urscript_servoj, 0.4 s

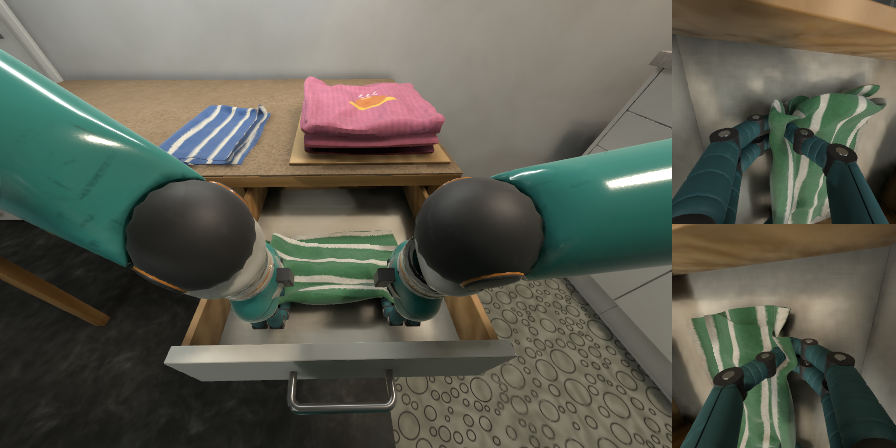R joints 58 38 -87 111 35 -76 -87, 357 -91 708, 28 0 -96, -96 -3 -28, 0, tips 0 -6 145, 12 8 147, -12 7 147. L joints 79 35 -111 111 -139 62 115, 356 92 707, 29 0 -96, 96 2 29, 0, tips 0 7 144, 12 -10 147, -12 -10 146. Torso joints 486. Base. Head 0 46. Camera 189 0 1045, 70 0 -72, 0 -100 0
servoj([1.0086, 0.6711, -1.5111, 1.9382, 0.6170, -1.3266, -1.5260]) # right
rq_move(255) # right
set_thumb([0.000, -0.006, 0.145]) # right
set_index([0.012, 0.008, 0.147]) # right
set_middle([-0.012, 0.007, 0.147]) # right
servoj([1.3774, 0.6140, -1.9401, 1.9373, -2.4322, 1.0737, 2.0094]) # left
rq_move(255) # left
set_thumb([0.000, 0.007, 0.144]) # left
set_index([0.012, -0.010, 0.147]) # left
set_middle([-0.012, -0.010, 0.146]) # left
set_torso([0.486])
set_base([0.000, 0.000, 0.0000])
set_head([0.0003, 0.7978])

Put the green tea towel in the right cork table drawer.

servoj([1.0185, 0.6753, -1.5002, 1.9272, 0.6727, -1.3188, -1.5526]) # right
rq_move(233) # right
set_thumb([0.000, -0.020, 0.145]) # right
set_index([0.012, 0.020, 0.146]) # right
set_middle([-0.012, 0.020, 0.147]) # right
servoj([1.3916, 0.6149, -1.9344, 1.9212, -2.3623, 1.0524, 1.9643]) # left
rq_move(229) # left
set_thumb([0.000, 0.020, 0.144]) # left
set_index([0.012, -0.020, 0.146]) # left
set_middle([-0.012, -0.021, 0.146]) # left
